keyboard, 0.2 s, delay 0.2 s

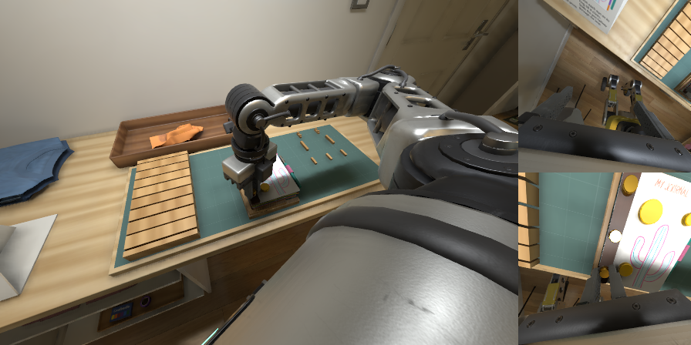R -16 340 253, 0 100 0, 67 0 74, 16. L -357 59 -49, 0 100 0, 75 0 66, 110. Base. Head -41 48. Camera 423, 0 74 68, 100 0 0

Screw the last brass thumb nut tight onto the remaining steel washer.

R> e25 x16
